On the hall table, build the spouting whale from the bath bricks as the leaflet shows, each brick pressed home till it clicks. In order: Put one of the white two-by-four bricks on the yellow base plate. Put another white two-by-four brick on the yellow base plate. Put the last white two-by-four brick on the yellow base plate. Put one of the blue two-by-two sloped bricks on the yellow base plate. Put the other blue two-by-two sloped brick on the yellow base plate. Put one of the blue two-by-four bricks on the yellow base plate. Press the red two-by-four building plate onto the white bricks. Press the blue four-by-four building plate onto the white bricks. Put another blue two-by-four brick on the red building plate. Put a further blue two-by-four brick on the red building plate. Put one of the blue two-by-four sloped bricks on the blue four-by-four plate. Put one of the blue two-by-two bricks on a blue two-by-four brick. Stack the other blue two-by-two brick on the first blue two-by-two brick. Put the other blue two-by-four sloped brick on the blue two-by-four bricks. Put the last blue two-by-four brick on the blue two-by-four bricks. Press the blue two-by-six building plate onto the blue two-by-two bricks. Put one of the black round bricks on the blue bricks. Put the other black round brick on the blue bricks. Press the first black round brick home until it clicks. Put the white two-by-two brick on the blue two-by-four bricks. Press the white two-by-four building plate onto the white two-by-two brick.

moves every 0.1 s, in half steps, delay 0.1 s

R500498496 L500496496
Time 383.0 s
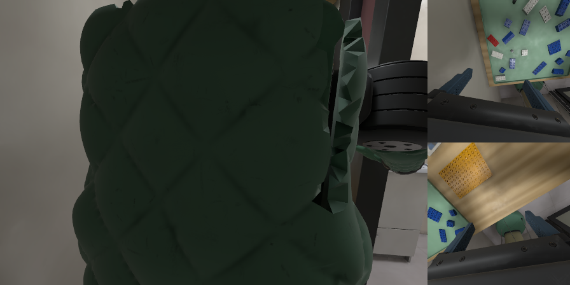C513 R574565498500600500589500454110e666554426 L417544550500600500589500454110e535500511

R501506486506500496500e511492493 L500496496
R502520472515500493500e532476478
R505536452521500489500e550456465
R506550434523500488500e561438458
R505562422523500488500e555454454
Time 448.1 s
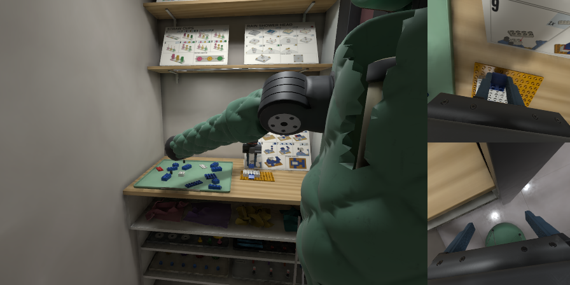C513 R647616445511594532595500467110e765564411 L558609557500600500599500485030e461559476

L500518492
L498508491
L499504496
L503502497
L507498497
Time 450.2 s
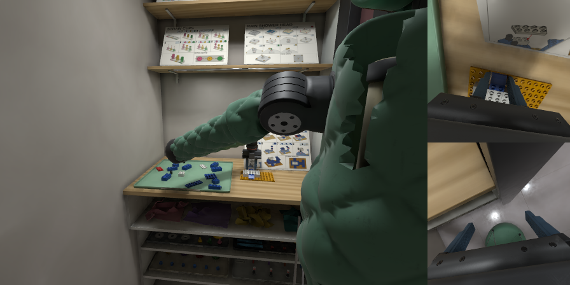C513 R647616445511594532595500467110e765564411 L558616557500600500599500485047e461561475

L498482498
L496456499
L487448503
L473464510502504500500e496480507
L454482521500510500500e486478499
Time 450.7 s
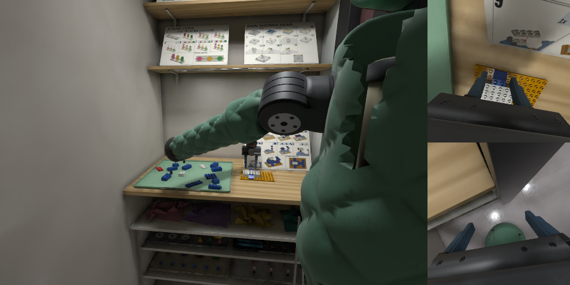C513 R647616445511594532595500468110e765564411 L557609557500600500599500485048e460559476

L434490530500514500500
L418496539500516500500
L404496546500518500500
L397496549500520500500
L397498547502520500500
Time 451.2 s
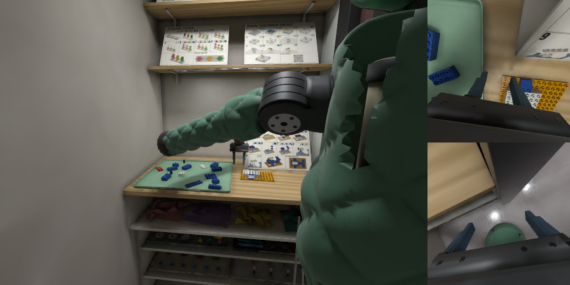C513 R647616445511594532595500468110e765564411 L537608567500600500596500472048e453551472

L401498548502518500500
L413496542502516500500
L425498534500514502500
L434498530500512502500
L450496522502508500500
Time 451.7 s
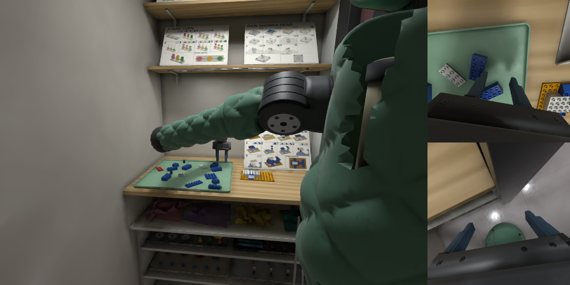C513 R647616445511594532595500467110e765564411 L512608579500600500590500456048e448546469

L464494515502504500500
L477496509
L489496504
L496496501
Le510502510
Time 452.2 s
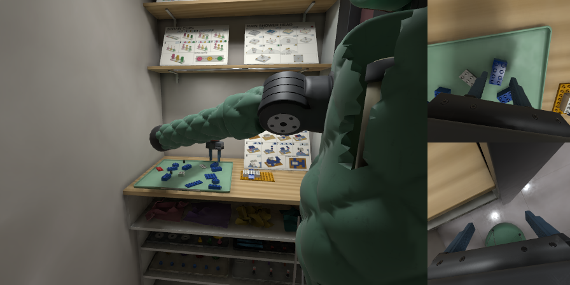C513 R647616445511594532595500467110e765564411 L503608583500600500588500453048e447545469

hold
hold
hold
L498518498
L498538498
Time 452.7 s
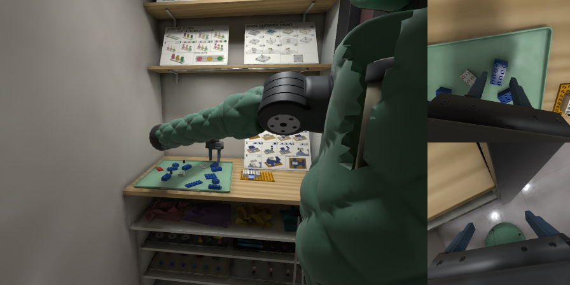C513 R647616445511594532595500468110e765564411 L502608583500600500588500453048e447545469

L500538498
L500522498
L501508496
hold
hold
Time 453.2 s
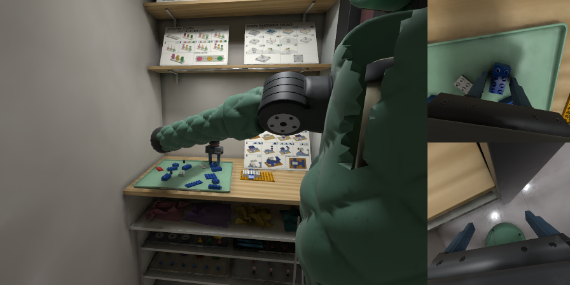C513 R647616445511594532595500468110e765564411 L502616583500600500588500453048e448547469

hold
L500496498500502500472
hold
L500496498
hold
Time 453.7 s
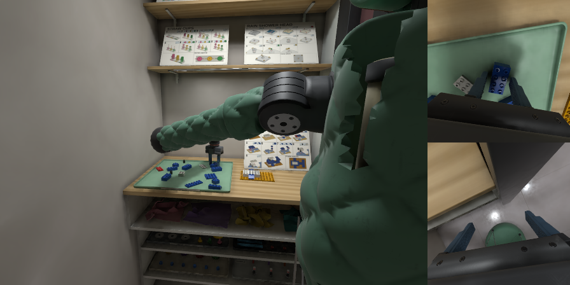C513 R647616445511594532595500467110e765564411 L502616583500600500588500452038e448547469

hold
hold
L501490496
L503466497
L508442493
L522446484500508500500
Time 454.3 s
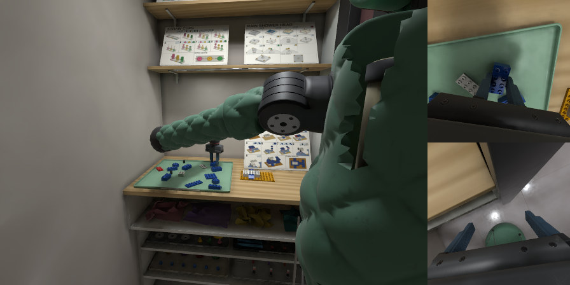C513 R647616445511594532595500467110e765564411 L502612583500600500588500452030e447547469

L538466476500518500500
L557484466500526500500
L569492458500534500500
L585494447500542500500
L595494441500548500500e517512514
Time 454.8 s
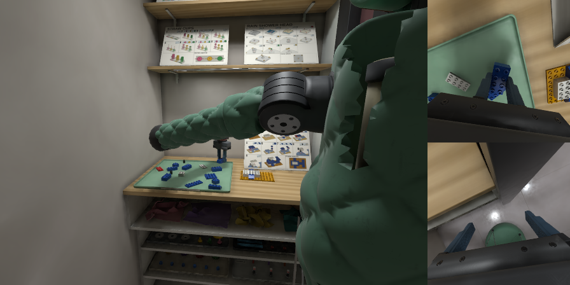C513 R647616445511594532595500467110e765564411 L516606575500600500575500433030e447545469

L600496436500552500500e522512519
L598494438498550500500
L598496438498548500500
L600496438500550500500
L600498436500550500500
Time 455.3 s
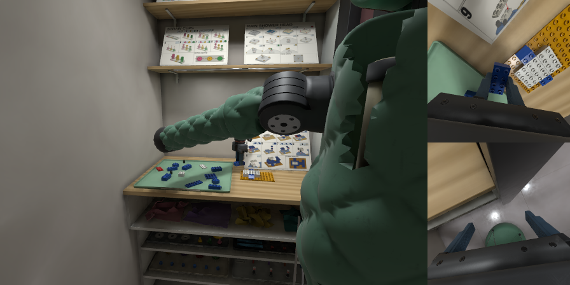C513 R647616445511594532595500468110e765564411 L543606559500600500536500407030e450548472

L598498438500548500500
L593496443498546500500
L581494448498540500500
L570498454500532500500
L555498465500522498500
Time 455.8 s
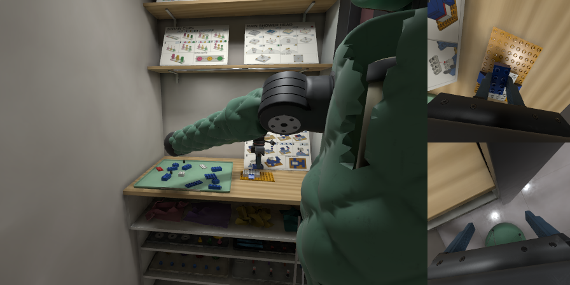C513 R647616445511594532595500468110e765564411 L567606545499600500495500400030e459554478

L541496474500516498500
L529498480500510500500
L517502487
L510504492
L505502495
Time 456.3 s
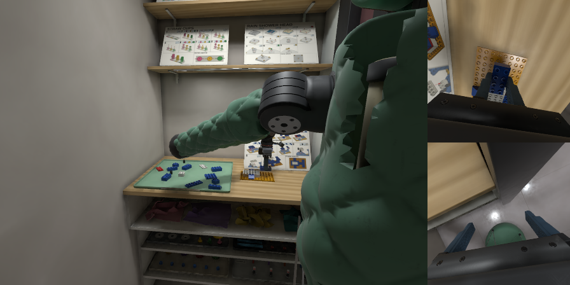C513 R647616445511594532595500468110e765564411 L576607540500600500484500401030e464557481

hold
hold
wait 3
L500516498e509504504
L500534498
L498530500
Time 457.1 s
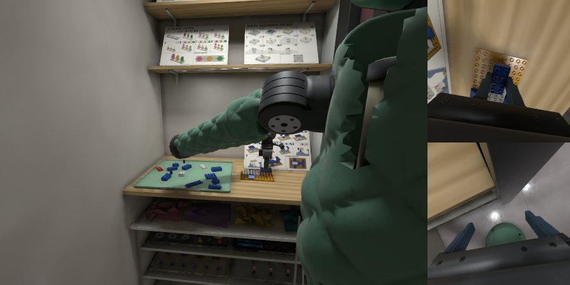C513 R647616445511594532595500467110e765564411 L576610540500600500484500401030e465558481

L494520499500502500500
L496510499
L500506500
L501502496
L502500492
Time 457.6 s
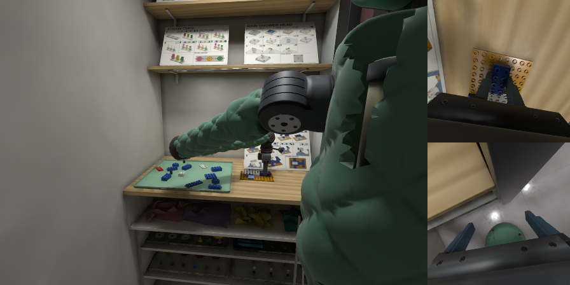C513 R647616445511594532595500467110e765564411 L575615540500600500483500401030e465559480

L501500496
L502500502
L500512500
L499524494
L500526492
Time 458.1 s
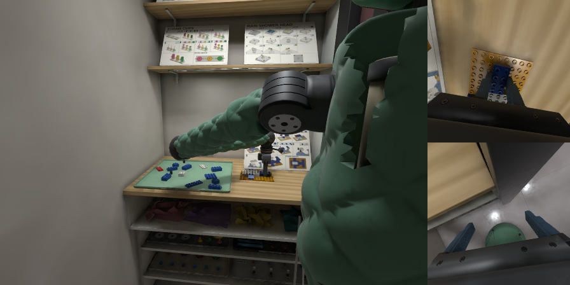C513 R647616445511594532595500468110e765564411 L575615540500600500483500401030e465559479

L500522492
L499512494
L501500496
L501498496
hold
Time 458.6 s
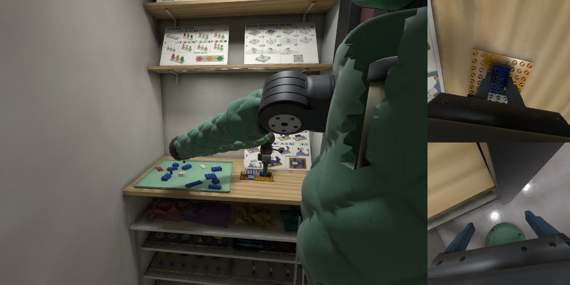C513 R647616445511594532595500467110e765564411 L575616540500600500483500401030e464560479

hold
hold
L501498496500500502540
L500498498500500502540
L500498498500500500540
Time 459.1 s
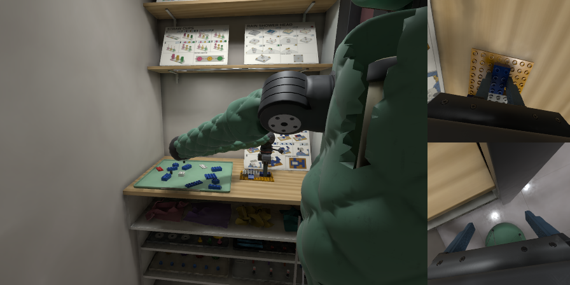C513 R647616445511594532595500468110e765564411 L575616540500600500483500401030e464560479

L500498498500500500538
hold
hold
L501492496
L500470498
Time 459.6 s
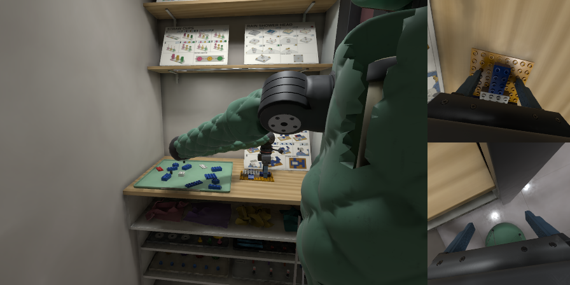C513 R647616445511594532595500467110e765564411 L575616540500600500483500401074e464560479

L494450499500498500500
L481454502500488500500
L464476504500476502500
L447488509500462500500
L432494511500452500500
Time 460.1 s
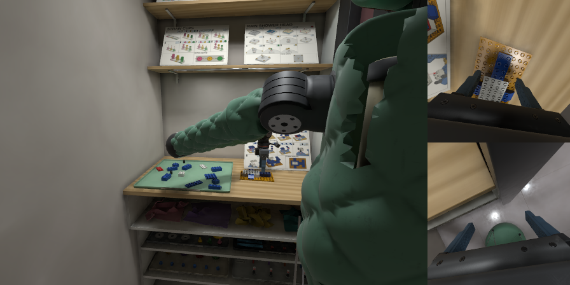C513 R647616445511594532595500468110e765564411 L570608541500600500496500400074e461556478

L415496514500440500500
L406498516500432500500
L404496518500432500500
L404498516500432500500
L402496517502430500500e460466469
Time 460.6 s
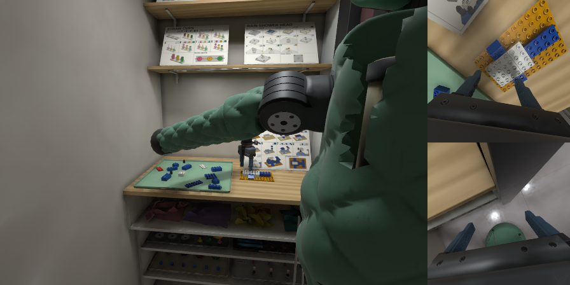C513 R647616445511594532595500467110e765564411 L548608545500600500547500411074e448549468

L402496517502430502500e462466469
L404496518500430500500e468470470
L406498518500432500500e472474471
L404496518500432500500e473470474
L400496517500430500500
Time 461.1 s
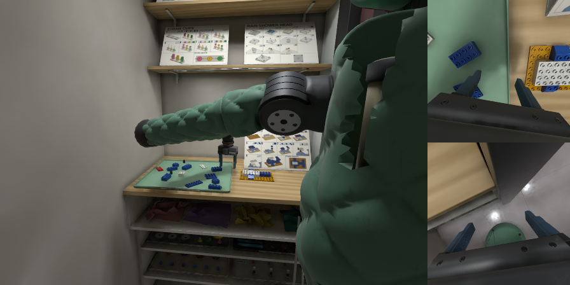C513 R647616445511594532595500467110e765564411 L519608550500600500594500465074e436539457

L402496517500430500500
L404498518500430500500
L402496517502430500500
L402496517502432502500
L404496518500430500500
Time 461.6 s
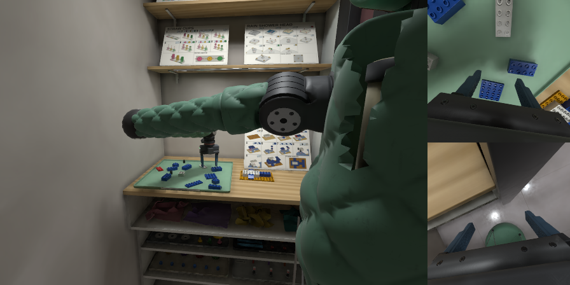C513 R647616445511594532595500468110e765564411 L491608555500600500595500531074e429528449

L406496516500432500500
L404496516500432500500
L402496517502432500500
L400496517502430502500
L404496518500430502500
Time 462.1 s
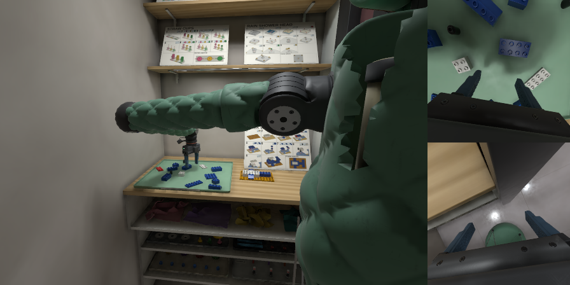C513 R647616445511594532595500467110e765564411 L464608560500600500556500583074e425521444

L406496518500432500500
L402496517502430500500
L402496515502430500500
L404498516500432502500
L411496515500438502500
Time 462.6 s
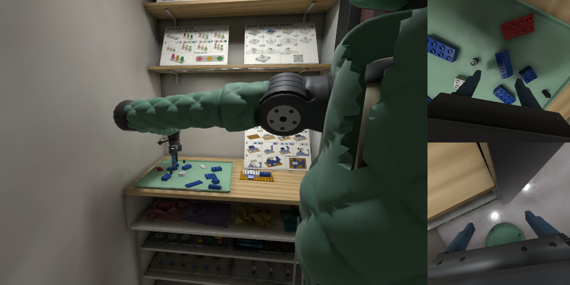C513 R647616445511594532595500467110e766564411 L437608565501600500493500600074e424519443

L423496514502448500500
L434496510502458500500
L447496507500468502500
L462494504500478502500
L475496503502486502500
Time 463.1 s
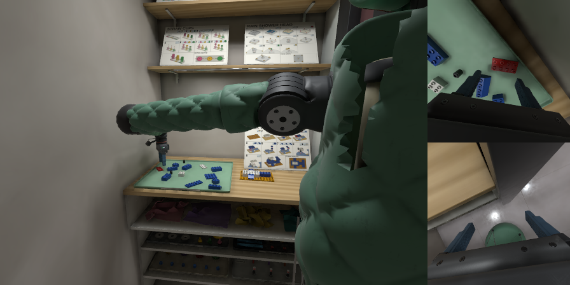C513 R647616445511594532595500467110e766564410 L419608569500600500453501588074e426523445

L485496501502494500500
L492496498
L497494497
hold
hold
hold
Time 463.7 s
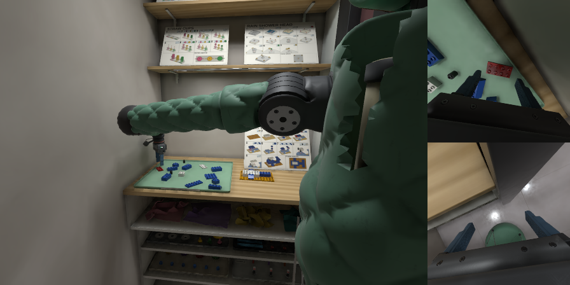C513 R647616445511594532595500468110e766564410 L415608569500600500449500586074e426524445

L500496498500500500496
hold
hold
hold
L501500496
L501510496
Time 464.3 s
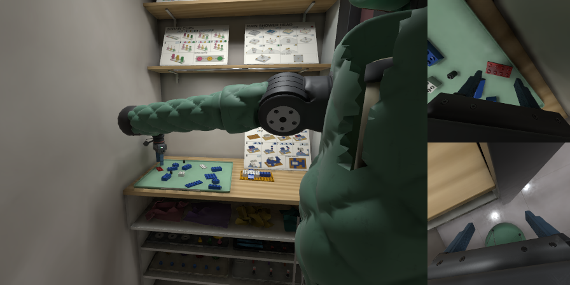C513 R647616445511594532595500467110e766564410 L415608570500600500449500586070e426524446

L500522498e514524520
L500534498
L502532498
L501522496
L501508496
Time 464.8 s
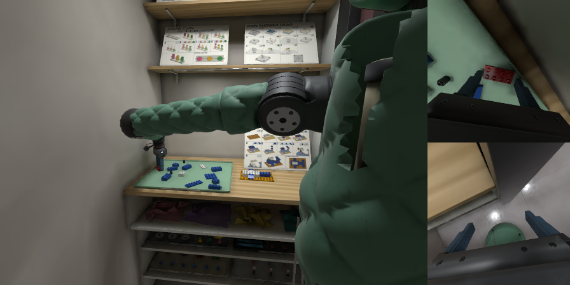C513 R647616445511594532595500467110e766564410 L415616570500600500449500586070e428527447

hold
hold
hold
hold
L501496496500500502482
hold
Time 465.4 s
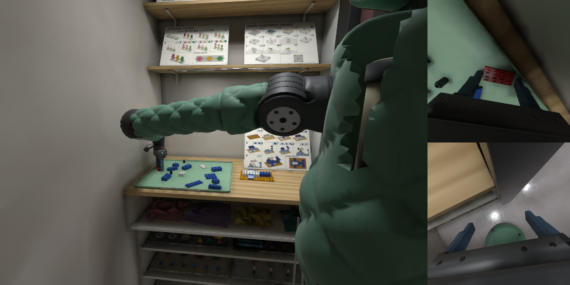C513 R647616445511594532595500467110e766564410 L415617570500600500449500586070e428528447

hold
hold
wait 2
L503480497
L505452497
L518440494500502500500
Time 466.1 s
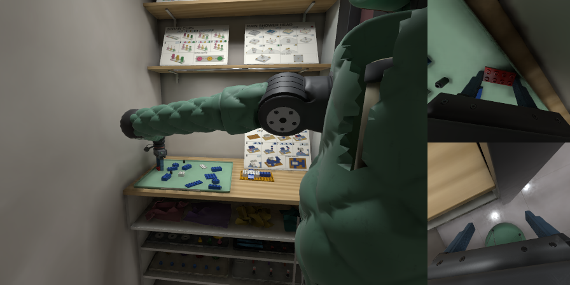C513 R647616445511594532595500467110e766564410 L416616570500600500449500586063e428527447

L535454489500506498500
L557476484500508498500
L578490481500512500500
L597496479500514500500
L614496476500518500500
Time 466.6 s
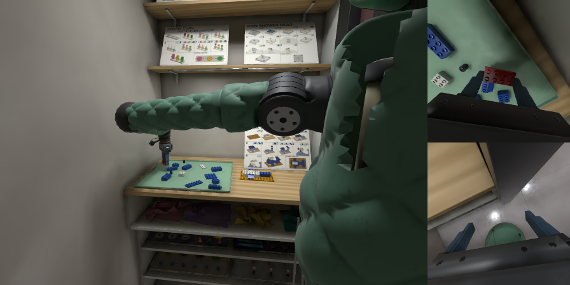C513 R647616445511594532595500467110e766564410 L427608567500600500455500589063e425521444

L623496474500520498500
L623494472500520498500
L623494472500518500500
L627496471500518500500
L627496471500520498500
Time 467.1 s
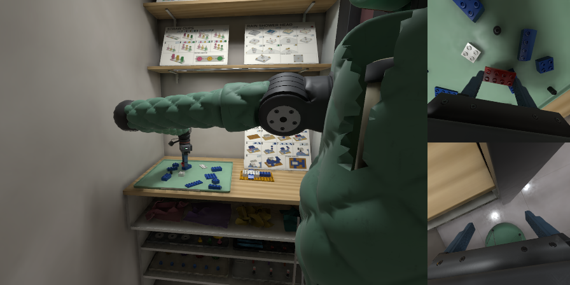C513 R647616445511594532595500467110e766564411 L460607561499600500471500596063e425520443

L623496472498520498500
L623496474498518500500e524542532
L627496473500518500500e529548537
L625494473500520500500
L625496471500520500500
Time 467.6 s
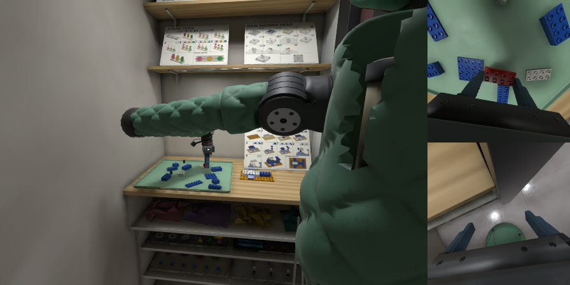C513 R647616445511594532595500468110e765564411 L494607555500600500489500599063e428528449

L625496473500520500500
L623498472500518500500
L618496475500518498500
L606496476500516498500
L593496478500514500500
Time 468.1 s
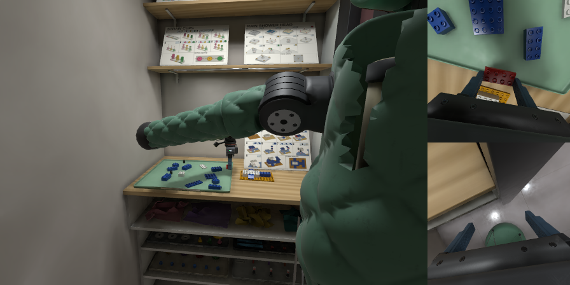C513 R647616445511594532595500468110e765564411 L527607549500600500507500600063e438542459

L578496482500510500500
L561496485500506500500e538530531
L544498487500504500500
L526498492500504500500
L516504493
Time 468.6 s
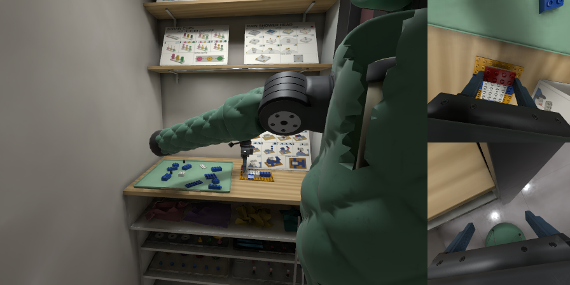C513 R647616445511594532595500468110e765564411 L547607545500600500516500599063e447551466

L509504496
hold
L500498498
hold
hold
hold
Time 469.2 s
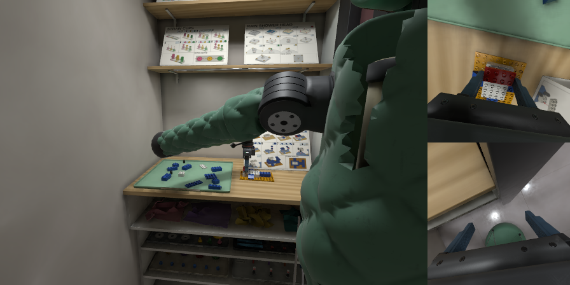C513 R647616445511594532595500467110e765564411 L549608544500600500517500599063e449552467

L500504498502500500500
L498512498504500499500
L501514496
L505508495
L503502497
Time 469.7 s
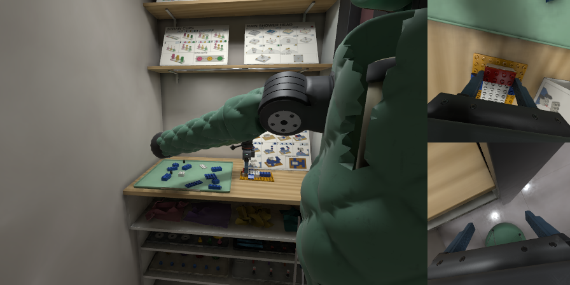C513 R647616445511594532595500467110e765564411 L549611544500600502517498599063e448553466

L497498497
L498498500
L502498500
L503498497
L502500492
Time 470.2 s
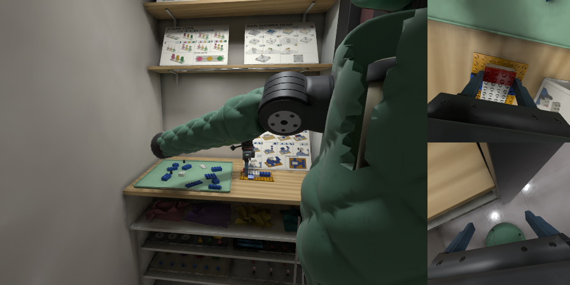C513 R647616445511594532595500467110e765564411 L549611545500600502517498599063e448553466

L502512492
L501524494
L501526494
hold
L501512496
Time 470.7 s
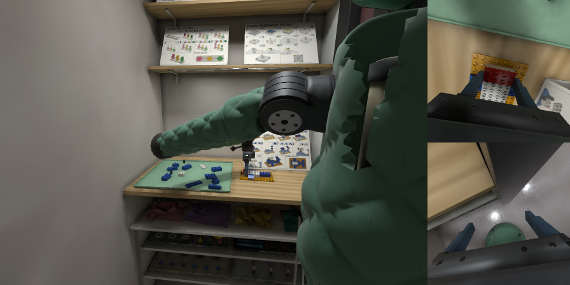C513 R647616445511594532595500467110e765564411 L549612544500600503517497599063e448554466

L500500498
L500498498
hold
L501498496
hold
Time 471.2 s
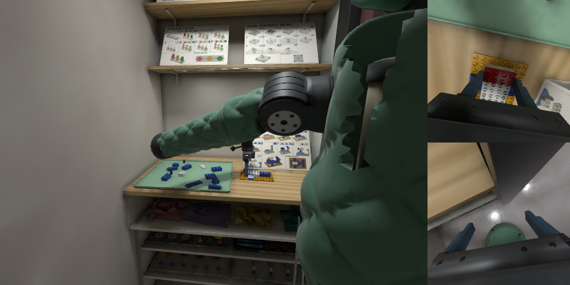C513 R647616445511594532595500468110e765564411 L549612544500600503517497599063e448554466

L501498496498500500513
hold
hold
hold
L500492498
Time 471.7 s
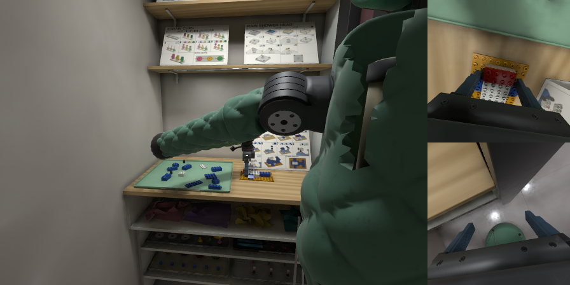C513 R647616445511594532595500467110e765564411 L549613544500600502517498599076e448554466

L498474498
L493460496
L477464495500494500500
L459478493500488500500
L436490492500484502500
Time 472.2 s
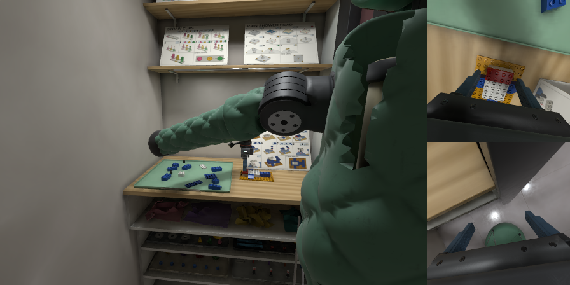C513 R647616445511594532595500468110e765564411 L545607544500600502514498599076e446551465

L418496490500480500500
L400496488500474500500e448442456
L387498485498472500500
L394500487498474500500
L402502488500476500500
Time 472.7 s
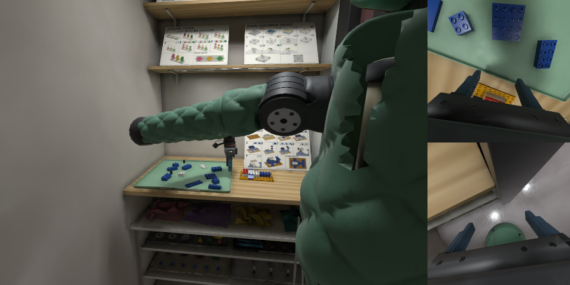C513 R647616445511594532595500468110e765564411 L520606541500600501492499600076e433536453

L420504490500482500500
L434504493500486500500
L452502493498490500500
L466498495
L480498496500498502500
